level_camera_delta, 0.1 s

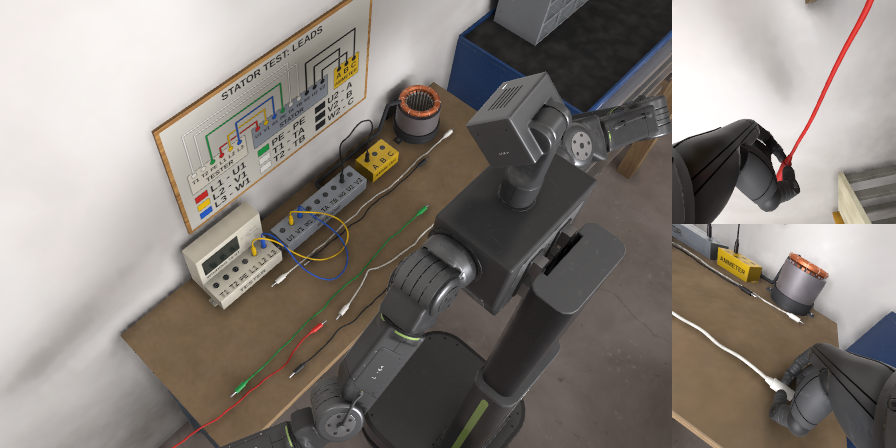R 504 1535 1169, -16 97 -18, -74 1 68, 1, tips 15 29 89, 16 47 91, 6 38 53, -9 36 47, -18 35 43. L -444 1401 249, -75 42 -50, 63 24 -74, 2, tips 16 -28 91, 15 -48 91, 5 -38 52, -8 -36 47, -18 -35 42. Base. Camera 2383, 0 85 53, 100 -1 0

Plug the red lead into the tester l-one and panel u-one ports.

R500500500500500500499t502510495i502490494m500500500r500500500l500500500 L503491503502503501498t501487493i503512493m500500500r500500500l500500500 B500500500
